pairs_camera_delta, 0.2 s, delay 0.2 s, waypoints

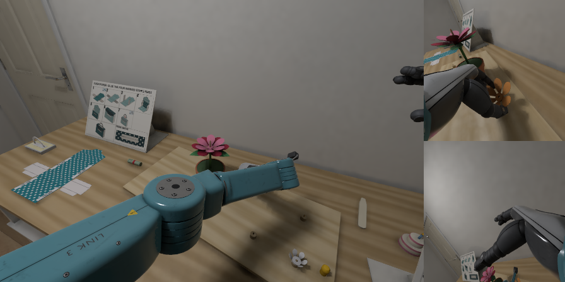R 299 -72 281, -88 -23 41, 45 -67 60, 96, tips 15 -12 123, 21 106 124, 4 106 125. L 144 139 672, 27 53 80, 82 31 -48, 33, tips 15 -13 124, 15 -80 125, 6 -44 71. Base. Camera 550, 0 -84 -54

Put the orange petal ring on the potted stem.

R: position x=+0 y=+0 z=+0 rotation rx=+0.0 ry=+0.1 rz=+0.1 | L: position x=+2 y=-17 z=-12 grip=-2 thumb thumb_x=+0 thumb_y=-1 thumb_z=+0 index index_x=+0 index_y=+1 index_z=+0 middle middle_x=+0 middle_y=+0 middle_z=+1 | base forward=+0 left=+0 turn_left=+0.0
